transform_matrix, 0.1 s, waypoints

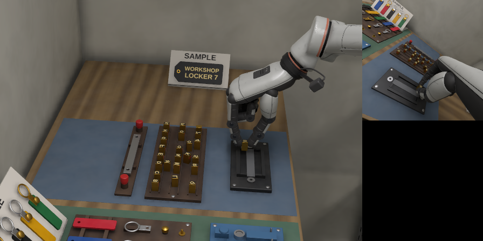R 499 -193 51, 5 2 -100, 95 31 5, 0, tips 21 51 177, 23 81 179, 9 63 89, -14 60 80, -31 60 72. Base. Camera 170 947 799, 34 -79 -51, -91 -41 3
matrix: -0.306 0.951 0.046 0.499 0.952 0.306 0.022 -0.193 0.007 0.050 -0.999 0.051; gripper: 0.000; thumb: 0.021 0.051 0.177; index: 0.023 0.081 0.179; middle: 0.009 0.063 0.089; ring: -0.014 0.060 0.080; little: -0.031 0.060 0.072
base: 0.000 0.000 0.000

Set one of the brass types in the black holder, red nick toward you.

matrix: -0.298 0.954 0.045 0.500 0.955 0.297 0.022 -0.194 0.008 0.050 -0.999 0.049; thumb: 0.023 0.064 0.173; index: 0.025 0.068 0.174; ring: -0.014 0.061 0.080; little: -0.030 0.059 0.073
